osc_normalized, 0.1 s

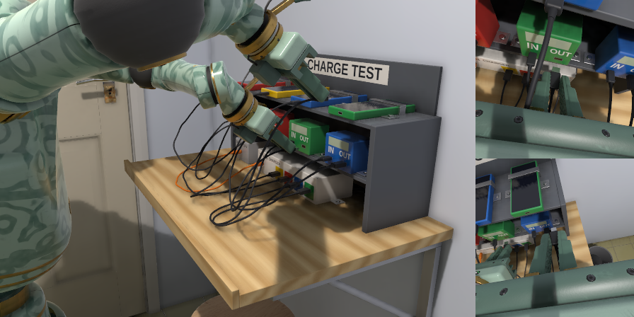R 522 -299 262, 76 0 -65, -1 -100 0, 11. L 577 -132 126, 76 0 -64, 0 -100 0, 15. Base. Camera 101 -855 372, 43 85 -30, 89 -45 -1

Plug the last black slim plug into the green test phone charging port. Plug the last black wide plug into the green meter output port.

[0.000, 0.000, 0.000, 0.000, 0.000, 0.000, 1.00, 0.026, -0.002, 0.000, -0.002, -0.003, -0.006, 1.00, 0.000, 0.000, 0.000]
